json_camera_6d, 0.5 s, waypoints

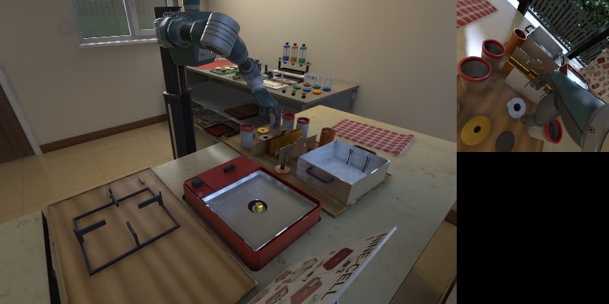R 174 -136 1042, 2 86 50, 61 39 -69, 71, tips 15 4 124, 24 89 125, 6 90 125, -10 40 66, -22 39 59. Base. Camera 1277, -2 -86 -50
{"arm": {"position": [0.174, -0.136, 1.042], "rotation": [0.793, -0.322, 0.517, 0.609, 0.387, -0.693], "gripper": 0.071, "thumb": [0.015, 0.004, 0.124], "index": [0.024, 0.089, 0.125], "middle": [0.006, 0.090, 0.125], "ring": [-0.010, 0.040, 0.066], "little": [-0.022, 0.039, 0.059]}, "base": [0.000, 0.000, 0.000]}

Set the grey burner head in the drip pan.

{"arm": {"position": [0.169, -0.067, 1.084], "rotation": [0.793, -0.321, 0.517, 0.609, 0.387, -0.692], "gripper": 0.071, "thumb": [0.015, 0.004, 0.124], "index": [0.024, 0.089, 0.125], "middle": [0.006, 0.090, 0.125], "ring": [-0.010, 0.040, 0.065], "little": [-0.021, 0.039, 0.059]}, "base": [0.000, 0.000, 0.000]}
